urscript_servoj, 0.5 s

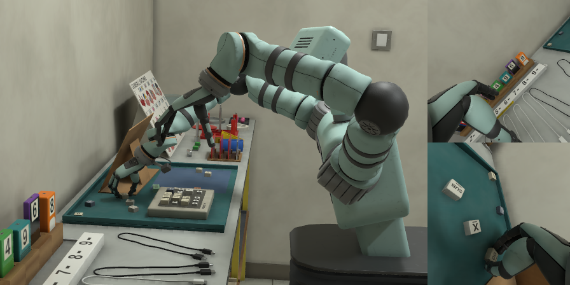R joints 120 58 -125 88 -125 37 -140, 685 -241 24, 14 -31 -94, 91 41 0, 23, tips 13 21 104, 17 56 105, 3 57 105. L joints 52 130 -9 115 140 -81 54, 439 349 316, 0 0 -100, -100 0 0, 81, tips 13 10 103, 18 -89 104, 3 -90 105. Torso joints 136. Base. Camera 278 1694 616, 8 -97 -22, -100 -9 3
servoj([2.1005, 1.0041, -2.1803, 1.5380, -2.1852, 0.6424, -2.4471]) # right
rq_move(183) # right
set_thumb([0.013, 0.021, 0.104]) # right
set_index([0.017, 0.056, 0.105]) # right
set_middle([0.003, 0.057, 0.105]) # right
servoj([0.9153, 2.2610, -0.1495, 2.0021, 2.4504, -1.4165, 0.9476]) # left
rq_move(0) # left
set_thumb([0.013, 0.010, 0.103]) # left
set_index([0.018, -0.089, 0.104]) # left
set_middle([0.003, -0.090, 0.105]) # left
set_torso([0.136])
set_base([0.000, 0.000, 0.0000])

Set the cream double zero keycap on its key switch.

servoj([2.1021, 1.0069, -2.1812, 1.5398, -2.1839, 0.6421, -2.4492]) # right
rq_move(244) # right
set_thumb([0.013, 0.029, 0.104]) # right
set_index([0.017, 0.050, 0.104]) # right
set_middle([0.003, 0.052, 0.105]) # right
